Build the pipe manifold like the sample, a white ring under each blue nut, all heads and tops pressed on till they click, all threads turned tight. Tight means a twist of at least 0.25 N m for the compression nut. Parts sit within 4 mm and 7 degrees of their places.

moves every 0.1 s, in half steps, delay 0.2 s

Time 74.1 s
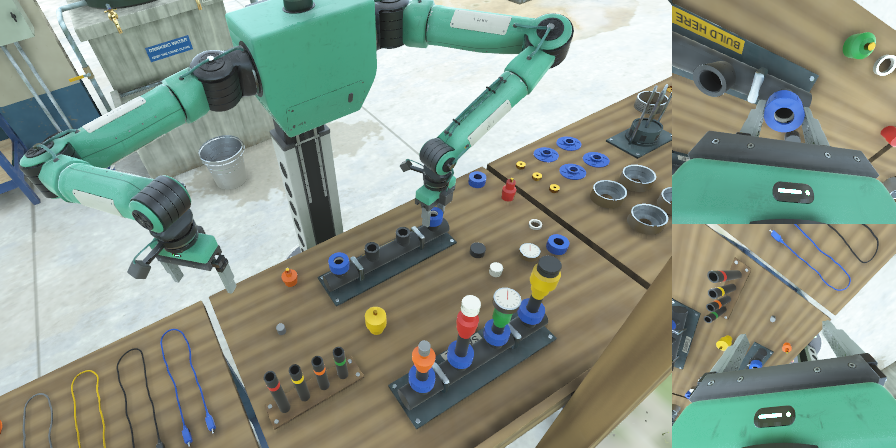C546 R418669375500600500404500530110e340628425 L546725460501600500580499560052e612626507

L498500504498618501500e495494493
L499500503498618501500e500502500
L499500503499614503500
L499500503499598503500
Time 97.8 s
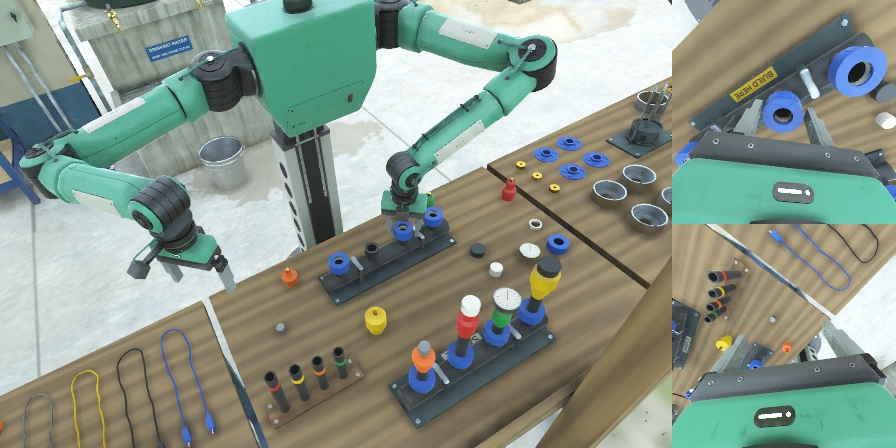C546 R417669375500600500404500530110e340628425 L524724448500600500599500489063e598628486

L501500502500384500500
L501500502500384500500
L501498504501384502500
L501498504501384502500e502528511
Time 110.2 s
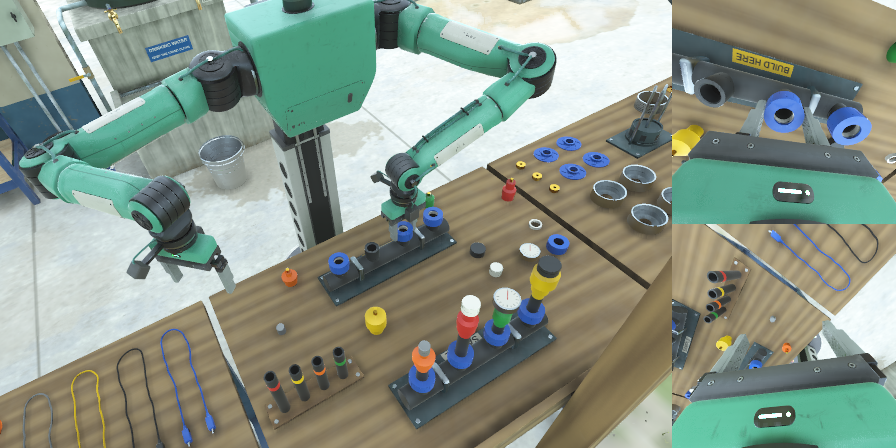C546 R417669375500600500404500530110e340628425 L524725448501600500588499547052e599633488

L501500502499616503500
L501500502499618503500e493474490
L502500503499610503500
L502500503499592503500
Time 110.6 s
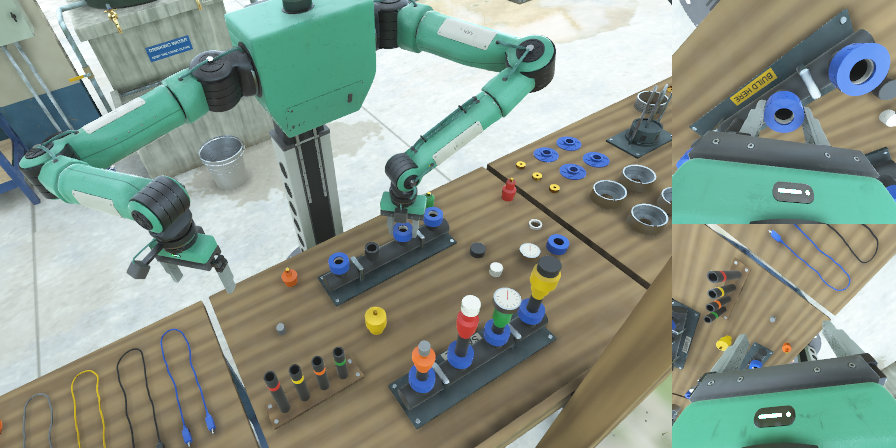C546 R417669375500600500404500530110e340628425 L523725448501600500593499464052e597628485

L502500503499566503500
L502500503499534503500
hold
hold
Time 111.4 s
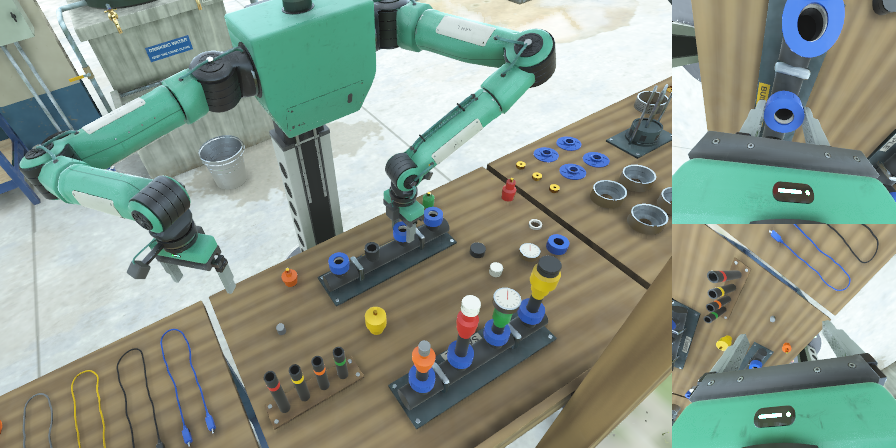C546 R417669375500600500404500529110e340629425 L524725448500600500555500416063e596623483

hold
L499498503
hold
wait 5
L499478503e500482500
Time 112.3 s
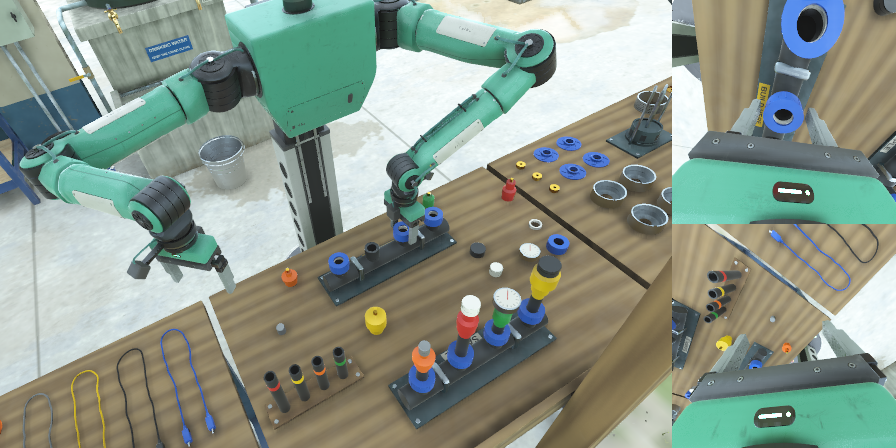C546 R417669375500600500404500530110e340629425 L524725448500600500555500417067e596624484

L501456504500498500500e502466503
L511438505499492498500
L526434509500486500497
L555448513500478500500
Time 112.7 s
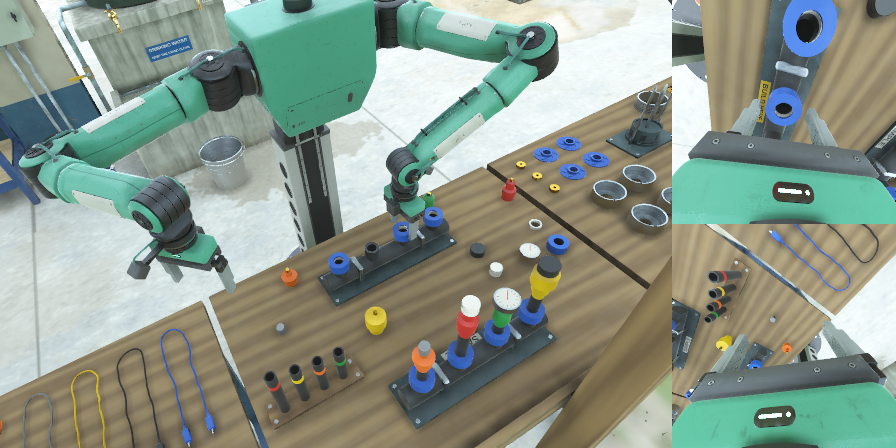C546 R417669375500600500404500529110e340628425 L524719448500600500556500417067e596620484

L586472519500472500500
L607500521500464500500
L615520525500458500496e556504588
L616530524500454500500e545512583
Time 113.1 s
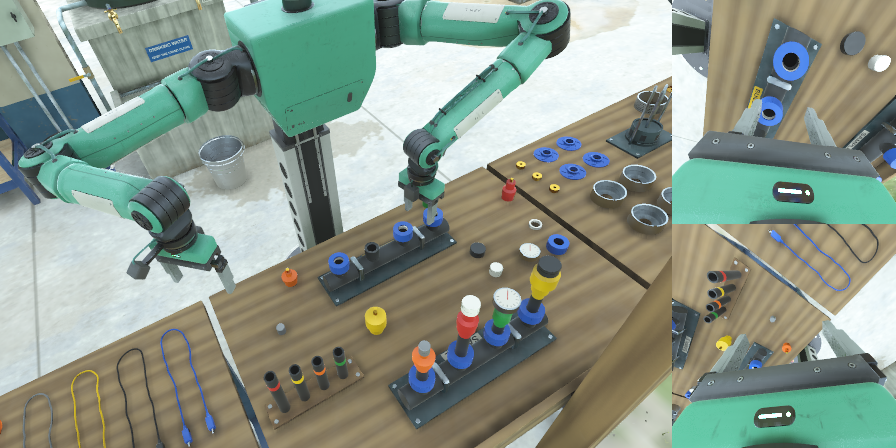C546 R417669375500600500404500529110e340628425 L537710451500600500570500428064e604613495

L615530523500450500500e540516582
L615530523500448500500e536514580
Re503498498 L616530524502448499496e529516577
L616532524502448499500
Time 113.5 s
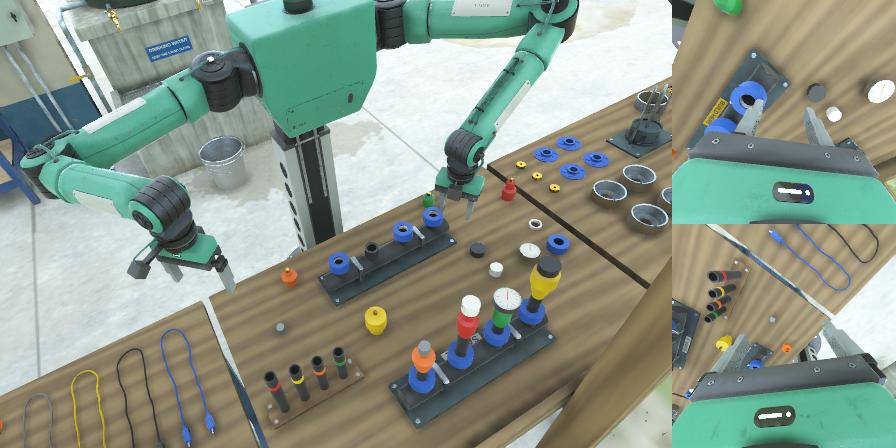C546 R417669375500600500404500529110e340629425 L562717456499600500590501457060e615615514

L614532524499448498500e522542577
L615528523499448498500e519538577
L617532526500450500500e511526558
L615532523500454500500
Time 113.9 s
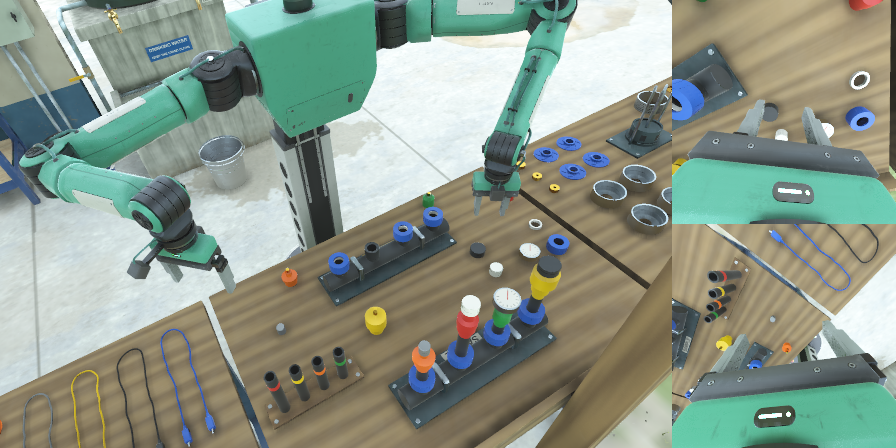C546 R418669375500600500404500529110e340628425 L587723461500600500600500494056e621620531

L614532521499458498500
L604544521501462497500
L587552518499468498500
L552552513500480500500
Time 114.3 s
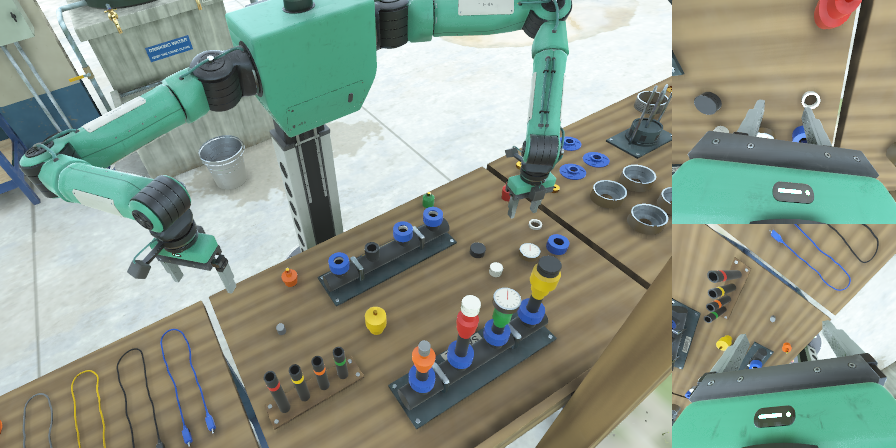C546 R418669375500600500404500529110e340628425 L611731466499600500596501528056e623625543

L522542507500490500500e497516478
L504524502499496498500e498506482
Le499506491
hold
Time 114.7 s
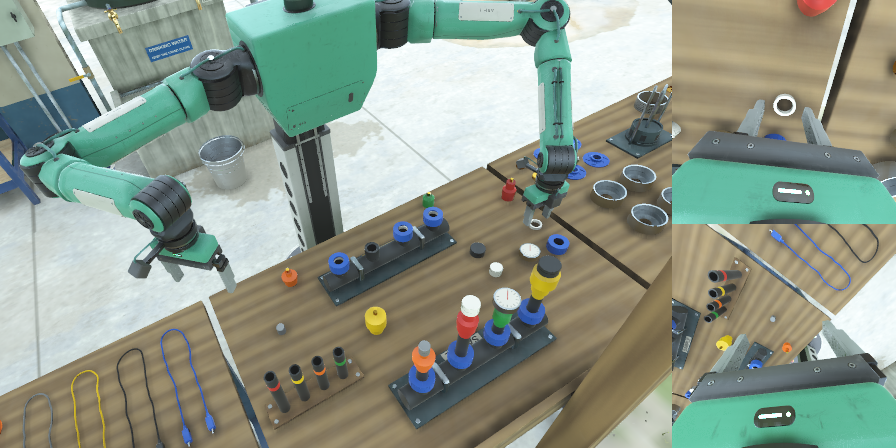C546 R418669375500600500404500529110e340628425 L621741468499600500592501540056e623630543

L498498501
L498498501500500500500
hold
L500506500
L501522502
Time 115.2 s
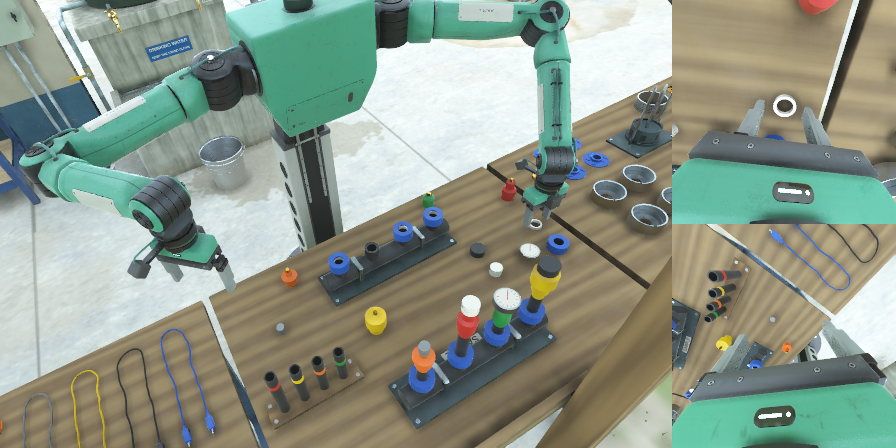C546 R418669375500600500404500529110e340628425 L621741468500600500591500541056e623630542

L501526502500500500476
L501514502
hold
hold
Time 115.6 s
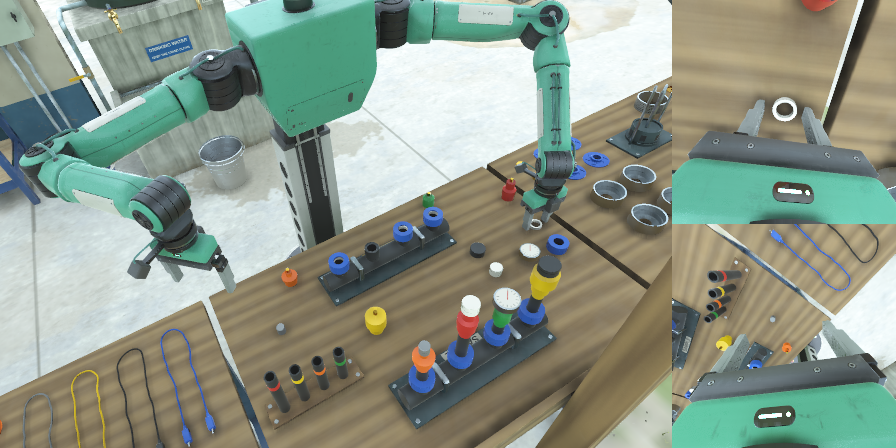C546 R418669375500600500404500529110e340628425 L621745468500600500591500541048e622632541

hold
L499498503500500500497
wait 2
L496478501500498500500
L487456499500494500500
L458440492500488500500e502470503
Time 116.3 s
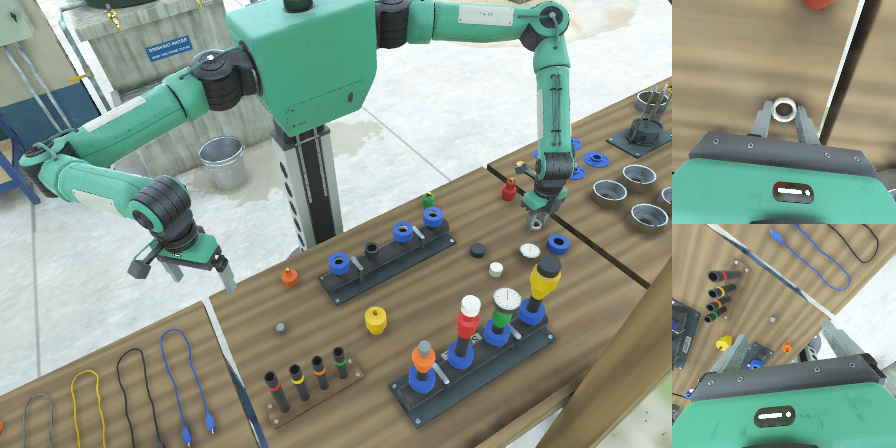C546 R418669375500600500404500530110e340628425 L621745468500600500591500541035e622632541

L427438485500482500500e500472490
L399446477500478500500e498476472
L384458473500472500500
L379462472500468500500
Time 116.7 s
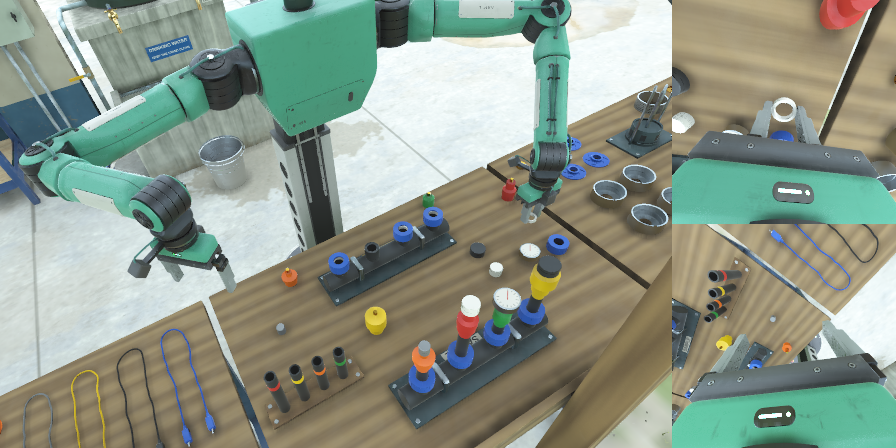C546 R418669376500600500404500530110e340627425 L613735466500600500588500548035e623627542

L377464473501466502500
L378466475501464502500e484490428
L380466474500462500500
L379464472500460500500
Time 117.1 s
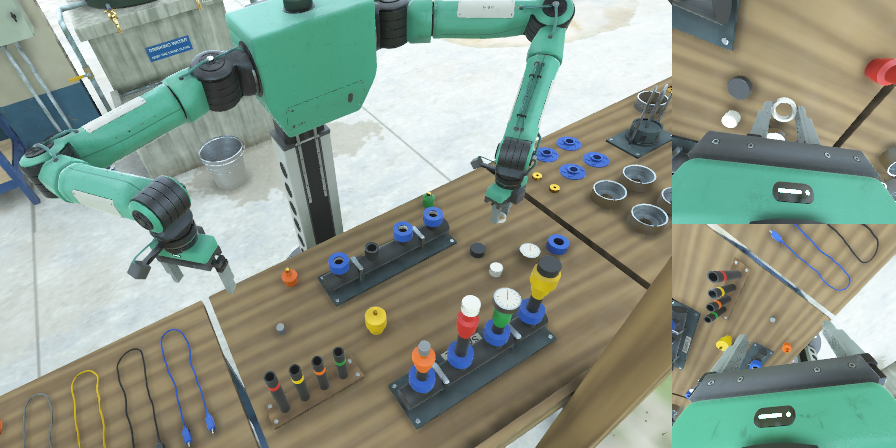C546 R418669375500600500404500529110e340628425 L588726459500600500575500566035e621625533

L377464473501460502500
L380464474501460502500e466496412
L380464474500460500500
L380464474500462500500
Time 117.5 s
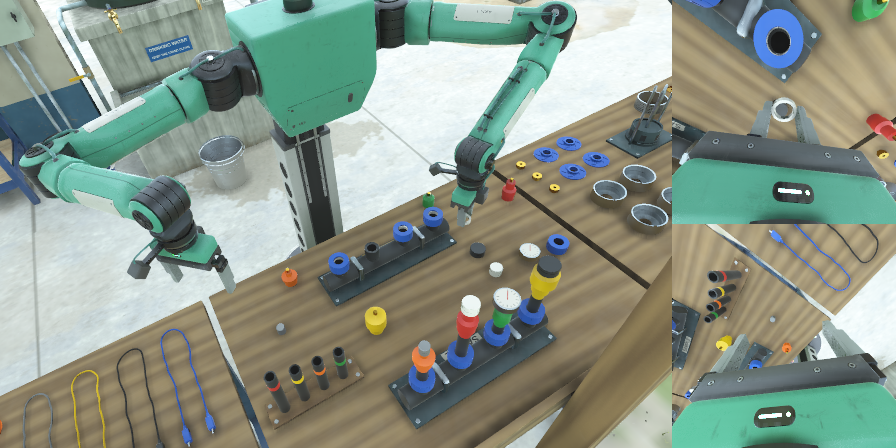C546 R417669375500600500404500530110e340628425 L562719453500600500553500585035e617624516

L378466475501464502500
L380466474501464502500e436500408
L383466474498466501500e429496411
L383474474498468501500e424500414
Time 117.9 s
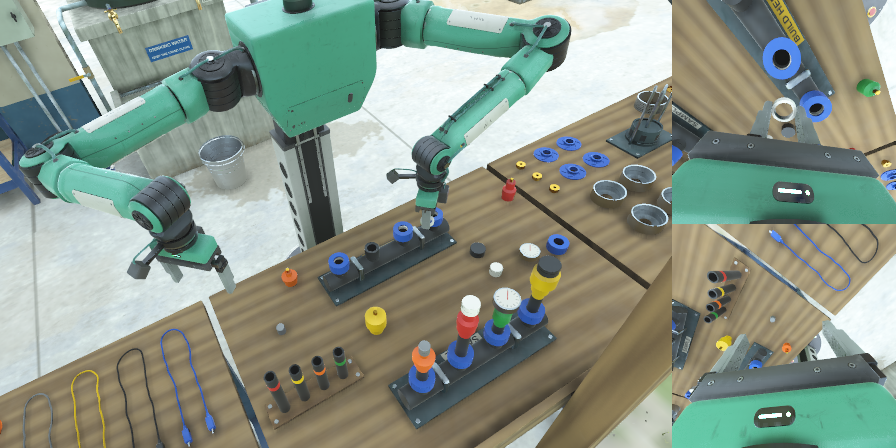C546 R417669375500600500404500529110e340628425 L536712446500600500528500596035e606624496

L385488475500472500500
L407514481500478500500
L435538487498484501500
L468552495499490503500
